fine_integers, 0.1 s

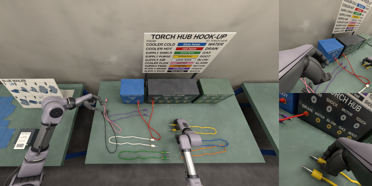R 352 -290 15, 5 14 -99, 100 -8 4, 8, tips 15 35 124, 21 59 125, 5 56 124, -11 40 60, -27 37 55. L 422 243 279, -29 -63 -72, -95 27 14, 23, tips 15 -28 124, 22 -66 125, 5 -66 125, -11 -40 66, -27 -38 59. Base. Head 0 64. Camera 222 0 873, 44 0 -90, 0 -100 0
35196,-29048,1496,-22524,-20823,-1947,762,1494,3491,12353,2150,5891,12499,500,5615,12441,-1141,3988,6006,-2710,3746,5468,42222,24298,27853,15137,-18870,4454,2283,1502,-2783,12440,2212,-6562,12548,500,-6569,12540,-1129,-4000,6614,-2706,-3767,5920,0,0,0,3,11159

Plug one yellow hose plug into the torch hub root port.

35091,-29048,1496,-22510,-20808,-1913,0,1894,6791,10753,1950,4091,11799,500,4002,11583,-1140,4088,5769,-2710,3848,5324,42208,24314,27852,15138,-18869,4452,2315,1492,-2754,12439,2246,-6562,12548,500,-6584,12544,-1140,-4005,6561,-2739,-3777,5898,0,24,1,15,11158
